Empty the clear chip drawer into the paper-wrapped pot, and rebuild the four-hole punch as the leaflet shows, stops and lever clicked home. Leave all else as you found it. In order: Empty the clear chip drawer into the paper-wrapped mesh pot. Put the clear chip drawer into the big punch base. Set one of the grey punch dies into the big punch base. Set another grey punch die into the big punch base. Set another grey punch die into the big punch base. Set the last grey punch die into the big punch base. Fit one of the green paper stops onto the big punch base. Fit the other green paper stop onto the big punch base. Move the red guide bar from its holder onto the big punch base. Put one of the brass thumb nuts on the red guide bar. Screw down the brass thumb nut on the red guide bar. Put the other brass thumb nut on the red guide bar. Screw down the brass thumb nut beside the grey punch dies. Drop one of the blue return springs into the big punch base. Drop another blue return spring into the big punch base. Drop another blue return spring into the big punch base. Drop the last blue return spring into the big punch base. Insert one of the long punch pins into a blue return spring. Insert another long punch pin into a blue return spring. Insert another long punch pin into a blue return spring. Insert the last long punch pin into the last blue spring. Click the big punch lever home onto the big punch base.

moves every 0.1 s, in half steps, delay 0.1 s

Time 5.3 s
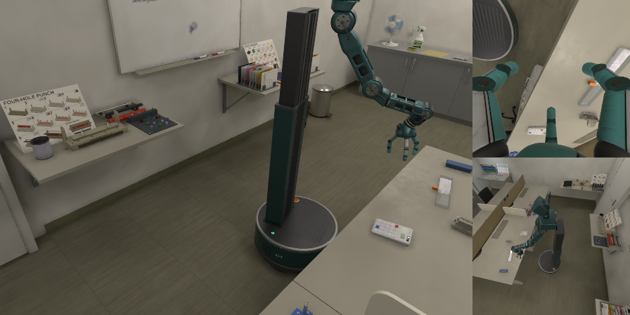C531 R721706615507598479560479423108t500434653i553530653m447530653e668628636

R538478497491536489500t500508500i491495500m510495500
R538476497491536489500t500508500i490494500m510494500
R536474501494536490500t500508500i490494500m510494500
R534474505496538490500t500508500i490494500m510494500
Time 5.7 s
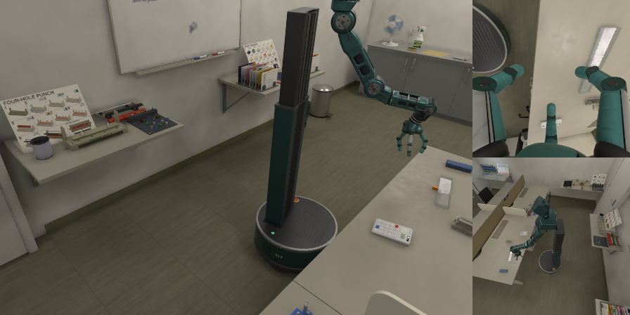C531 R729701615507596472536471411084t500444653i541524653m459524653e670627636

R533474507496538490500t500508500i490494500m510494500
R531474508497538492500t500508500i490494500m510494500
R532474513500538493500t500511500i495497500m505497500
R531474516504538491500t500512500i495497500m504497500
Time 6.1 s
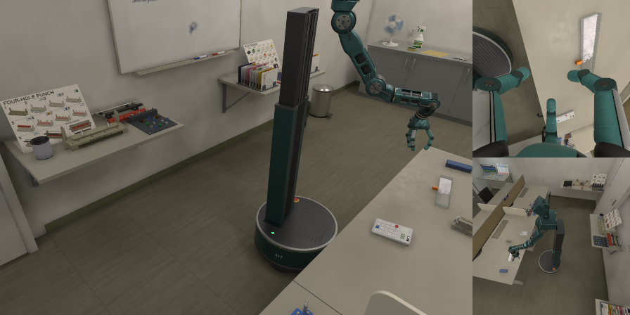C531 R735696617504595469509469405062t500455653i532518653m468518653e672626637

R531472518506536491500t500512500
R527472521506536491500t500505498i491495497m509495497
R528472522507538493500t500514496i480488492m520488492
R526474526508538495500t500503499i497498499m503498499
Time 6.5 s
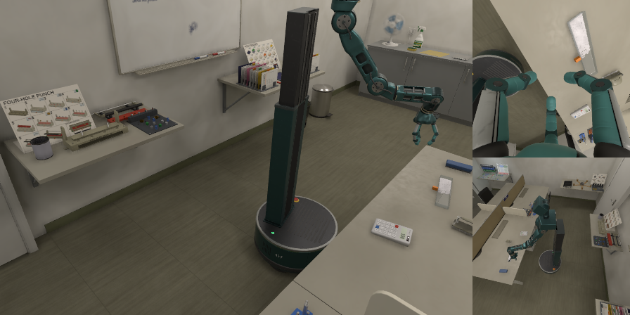C531 R740691621502596472485473405042t500465651i523513650m477513650e673625638

R527470528510536494500t500500501i506504502m494504502
R528470532513536494500
R526470533515536493500
R525468536516534495500
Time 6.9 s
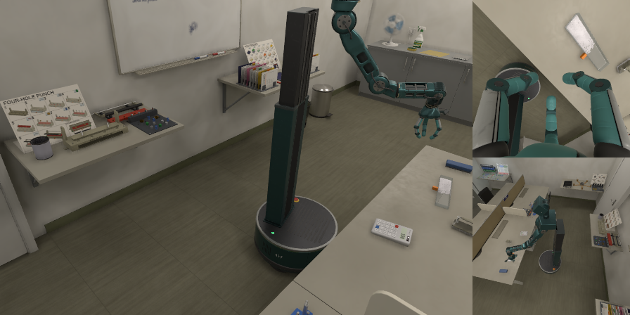C531 R747684628500598482457483411051t500466652i529517652m471517652e675624639

R525468539518534495500
R528466539518534495500
R526468540519532497500
R525468539519528497500
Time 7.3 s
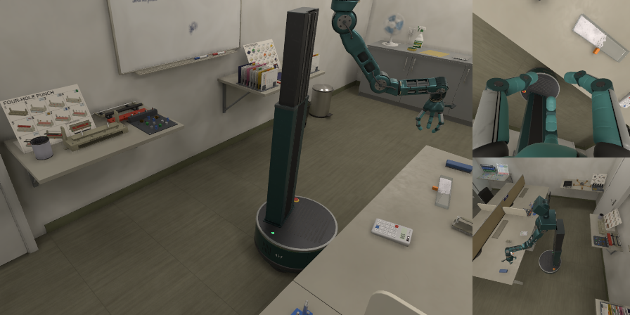C531 R752677637499600495437496422051t500465652i529517652m471517652e677623640

R517476530515520498500
hold
R501500502502502499500
hold
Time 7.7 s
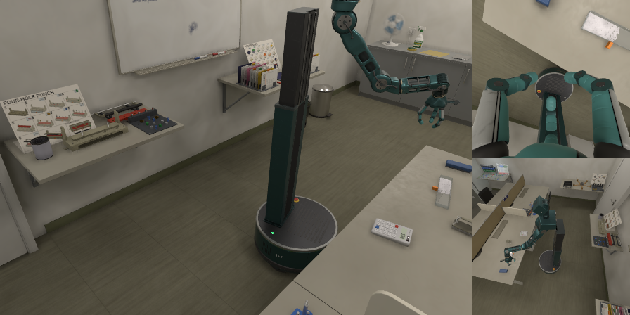C531 R754675640500600500432500426051t500465652i529517652m471517652e677622641

R499500498
B502500495
B508500482
B516500464
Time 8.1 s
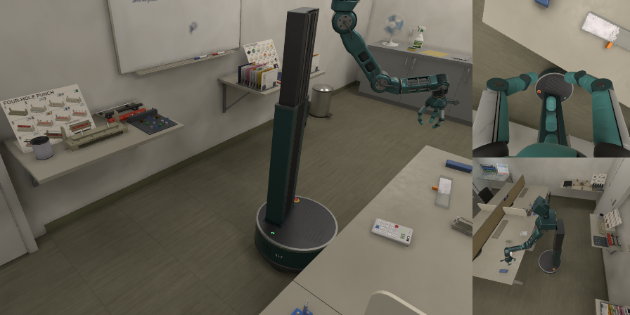C531 R754675637500600500431500427051t500465652i529517652m471517652e678623639

R504502495 B523499447
B527498435
R504502491 B529498430
B529498432
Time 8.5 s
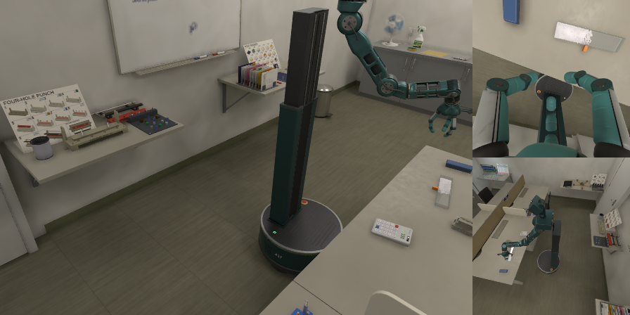C531 R756675601500600500418500442051t500465652i529517652m471517652e681622621

B527498439
B522499450
B515499467
R500500504 B507500484
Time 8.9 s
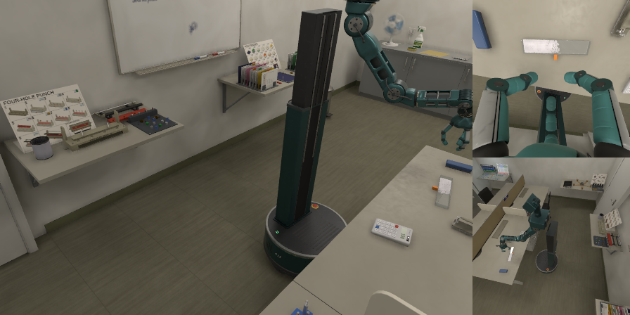C531 R754675577500600500412500453051t500465652i529517652m471517652e682622605

R500500507
hold
R499496506
hold
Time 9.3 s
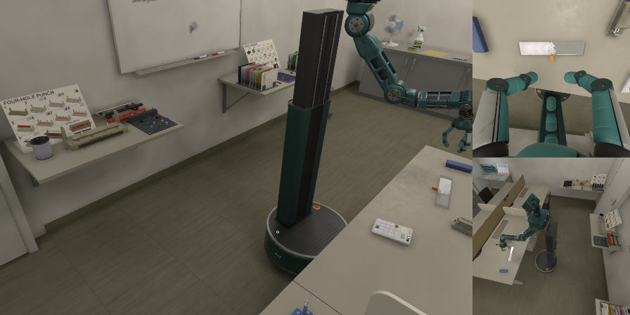C531 R753675579500600500412500453051t500465652i529517652m471517652e682623605

hold
hold
hold
hold
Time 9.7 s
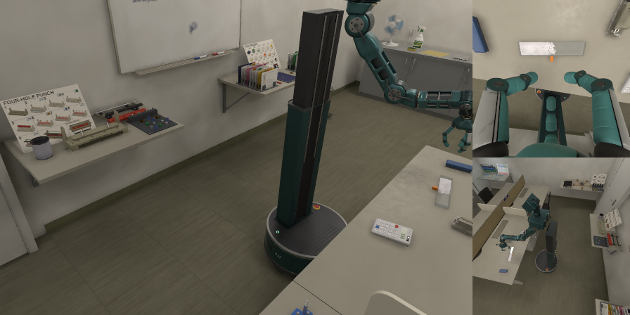C531 R754675578500600500412500453051t500465652i529517652m471517652e682622605

hold
R500502500
R500510500e500510500
R500522500e500524500
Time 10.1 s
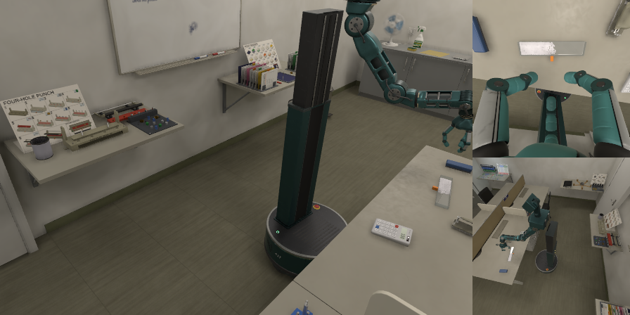C531 R754676578500600500412500453051t500465652i529517652m471517652e682623605

R500536500e500538500
R500546500e500544500
R500556500e500546500
R500554500e500546500
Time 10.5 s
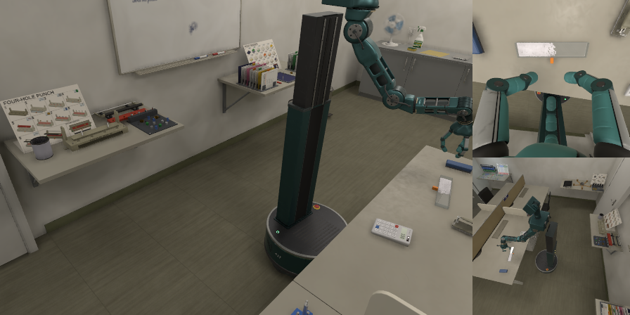C531 R754687578500600500412500453051t500465652i529517652m471517652e682631605

R500548500e500546500
R500546500e500546500
R500544500e500544500
R500542500e500544500
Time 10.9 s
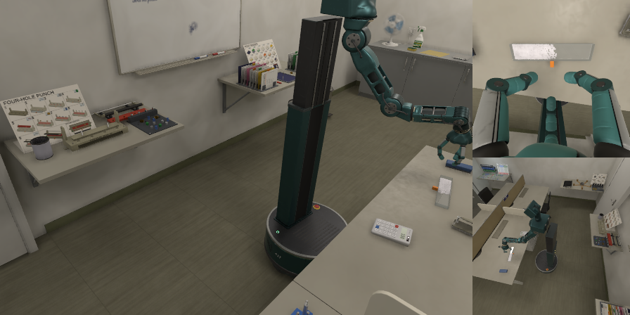C531 R754696578500600500412500453051t500465652i529517652m471517652e682641605

R500540500e500544500
R500544500e500544500
R500544500e500544500
R500544500e500544500
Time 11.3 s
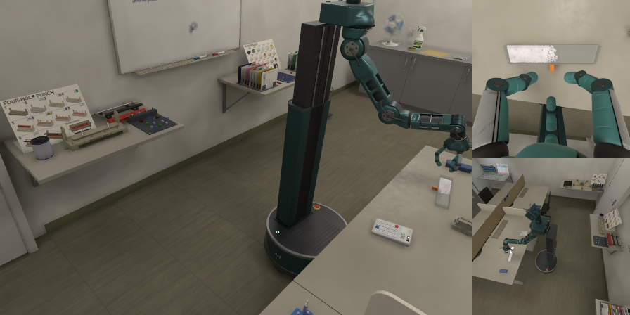C531 R754705578500600500412500453051t500465652i529517652m471517652e682650605

R500542500e500544500
R500542500e500544500
R500544500e500544500
R500540500e500544500
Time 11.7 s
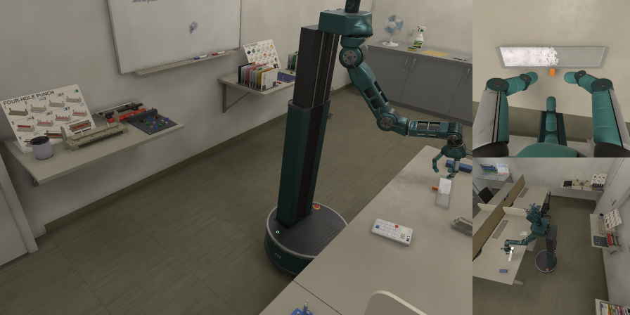C531 R754714578500600500412500453051t500465652i529517652m471517652e682659605

R500530500e500542500
R500516500e500528500
hold
hold
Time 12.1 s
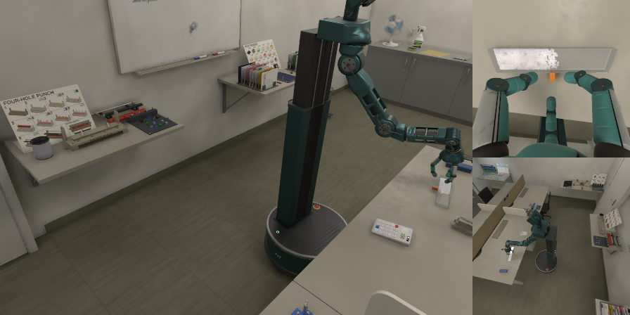C531 R754717578500600500412500453051t500465652i529517652m471517652e682665605

hold
hold
R497528499
R494554499
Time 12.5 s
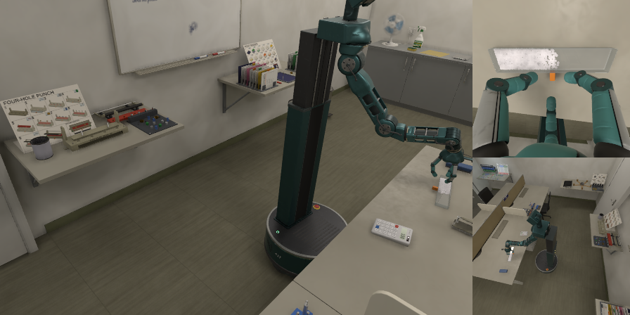C531 R754718578500600500412500453051t500465652i529517652m471517652e682665605

R492564498
R494554499
R497544499
R498536501
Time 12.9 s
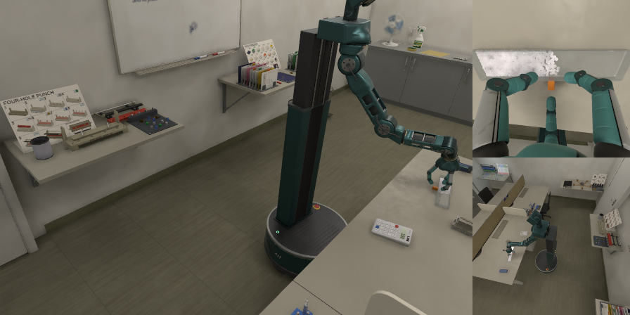C531 R752730578500600500412500453051t500465652i529517652m471517652e681665605

R500520500
hold
hold
Rt500502500i498499500m502499500
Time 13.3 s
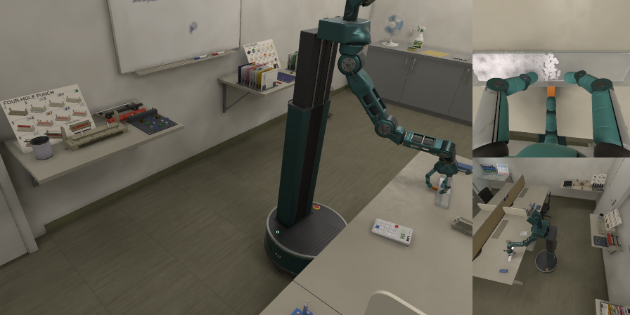C531 R752733578500600500412500453051t500465652i529517652m471517652e682665605

Rt500504500i496498500m504498500
Rt500504500
Rt500504500i496498500m504498500
Rt500504500i496498500m504498500
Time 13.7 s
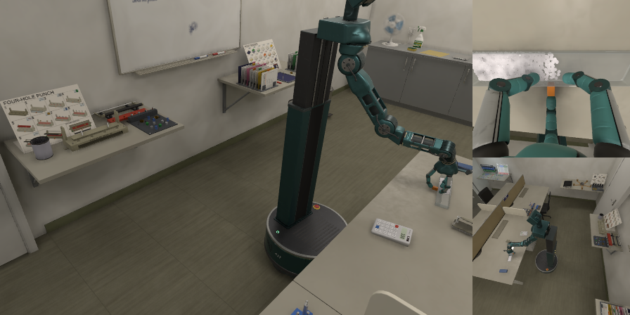C531 R752733578500600500412500453042t500470652i525515652m475515652e682665605

Rt500504500i496498500m504498500
Rt500504500i496498500m504498500
Rt500504500i496497500m499500500
Rt500499500i495497500
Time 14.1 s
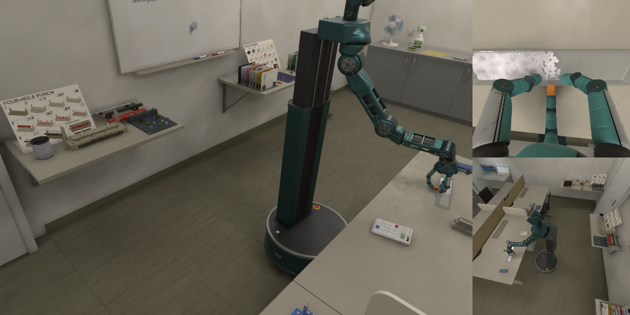C531 R752732578500600500412500453037t500474652i523513653m476514653e682665605

Ri495497500
Rt500503499i496498498m506497498
Rt500510497i490494495m514492495
Rt500516494i483490490m520488491
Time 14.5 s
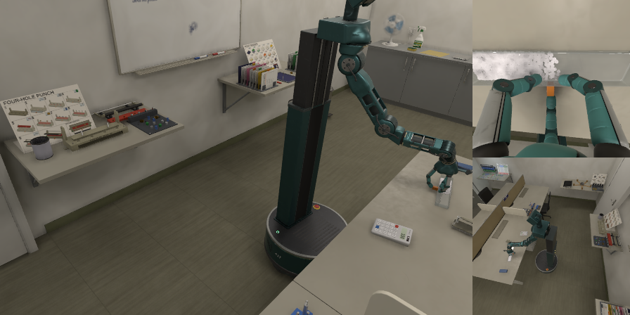C531 R752733578500600500412500453033t500476652i520511652m476514653e682665605

Rt500515494i482490490m521488490
Rt500512495
Rt500509496
R500496500t500509496
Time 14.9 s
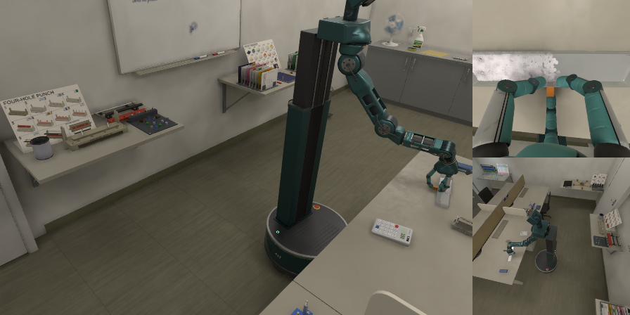C531 R752733578500600500412500453028t500481650i517510651m475514652e682665605

R500478500
R500458500
R498444501t500507497i488493494m518489492
R494440502t500504498i491495496m515491494
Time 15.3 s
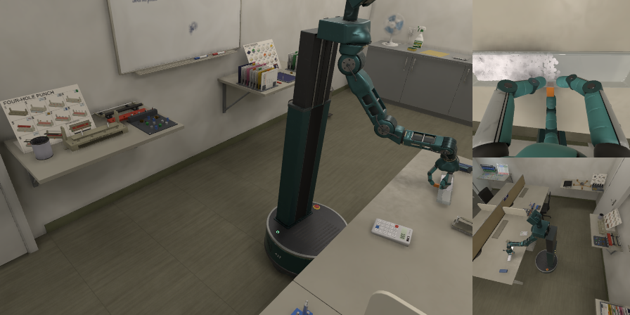C531 R752724578500600500412500453028t500481650i516509651m475514653e681665605

R489436505501502502500
R487430506501506502500
R482424509500508500500t500506498i490494495m517490493
R479418511500508500500t500507497i488493494m519489492
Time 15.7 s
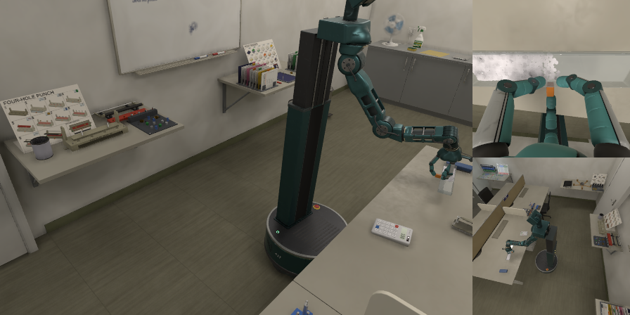C531 R750711579500600500410500456028t500480650i517510651m475514653e679667606

R473416513500506500500t500509496i486492492m521488490
R474418512500506500500
R479432508501506502500t500509496i486492492
R485448507501506502500
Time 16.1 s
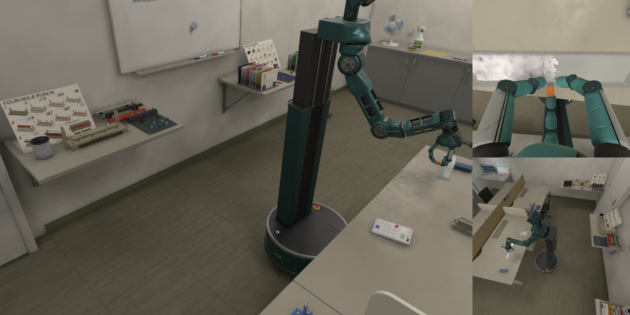C531 R745695582500600500408500460027t500481650i516509650m475514653e679667606

R493472504
R497490502t500504498i492495496m516491493
hold
hold
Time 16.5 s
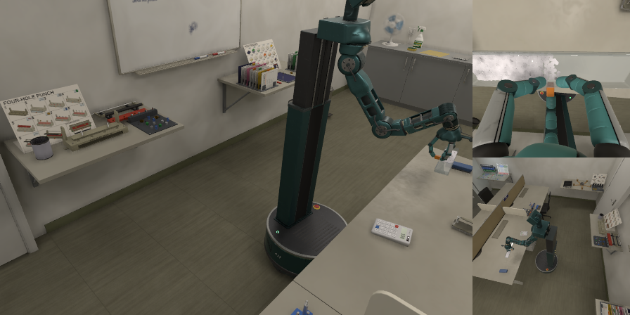C531 R744691582500600500408500462028t500481650i516509650m475515653e679667606

hold
hold
hold
B500500498
B500500493
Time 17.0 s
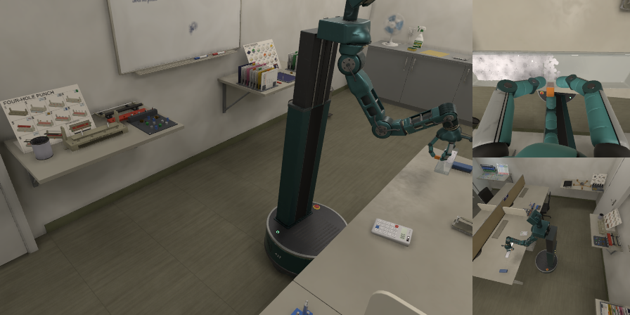C531 R744691582500600500408500462028t500481650i516509650m475515653e679667606

B500500486
B500500479
R499500498 B500500473
B500500467
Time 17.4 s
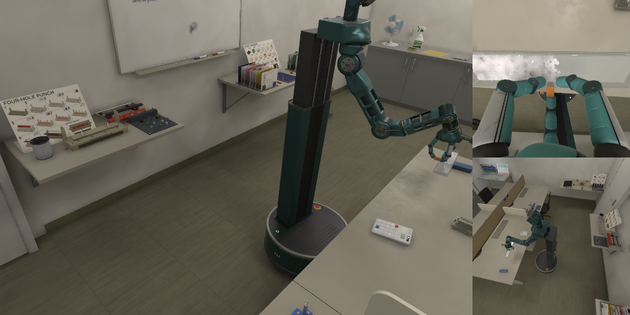C531 R741691577500600500406500466028t500481650i516509650m475515653e677667603

B500500461
B500500455
R499500498 B500500449
B500500444
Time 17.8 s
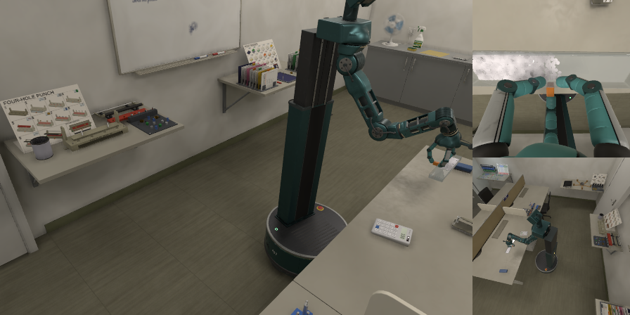C531 R730691562500600500402500478028t500481650i516509650m475515653e671667597

B500500439
B500500435
B500500430
B500500426
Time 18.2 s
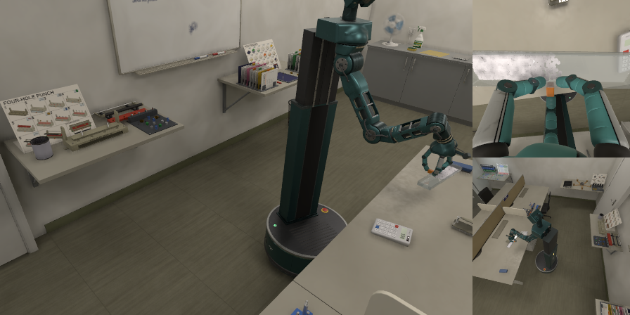C531 R712691543500600500400500497028t500481650i516509650m475515653e660667589

B500500423
R497498499 B500500420
B500500417
B500500414
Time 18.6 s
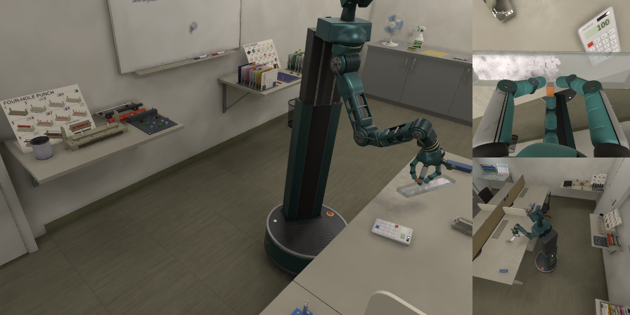C531 R686691526500600500402500519028t500481650i516509650m475515653e646667582

B500500412
B500500410
R500500500 B500500409
B501500409
